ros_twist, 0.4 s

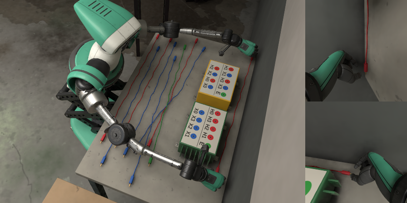R 793 -358 50, 9 49 -87, 98 -19 0, 10, tips 15 29 124, 15 64 126, 6 44 74, -10 40 66, -21 39 60. L 824 462 46, 45 62 -64, -85 53 -8, 10, tips 15 -29 124, 15 -64 126, 6 -44 74, -10 -40 66, -21 -39 59. Base. Camera 667 -858 1209, -19 54 -82, 94 35 1

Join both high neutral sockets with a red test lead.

right_twist: {linear: {x: 0.009, y: 0.060, z: -0.041}, angular: {x: 0.00, y: 0.00, z: 0.00}}
right_gripper: {position: 0.009}
right_thumb: {thumb_x: 0.000, thumb_y: 0.000, thumb_z: 0.000}
right_index: {index_x: 0.000, index_y: 0.000, index_z: 0.000}
right_middle: {middle_x: 0.000, middle_y: 0.000, middle_z: 0.000}
right_ring: {ring_x: 0.000, ring_y: 0.000, ring_z: 0.000}
right_little: {little_x: 0.000, little_y: 0.000, little_z: 0.000}
left_twist: {linear: {x: 0.016, y: -0.001, z: -0.039}, angular: {x: 0.00, y: 0.00, z: 0.00}}
left_gripper: {position: 0.009}
left_thumb: {thumb_x: 0.000, thumb_y: 0.000, thumb_z: 0.000}
left_index: {index_x: 0.000, index_y: 0.000, index_z: 0.000}
left_middle: {middle_x: 0.000, middle_y: 0.000, middle_z: 0.000}
left_ring: {ring_x: 0.000, ring_y: 0.000, ring_z: 0.000}
left_little: {little_x: 0.000, little_y: 0.000, little_z: 0.000}
cmd_vel: {linear: {x: 0.000, y: 0.000}, angular: {z: 0.000}}
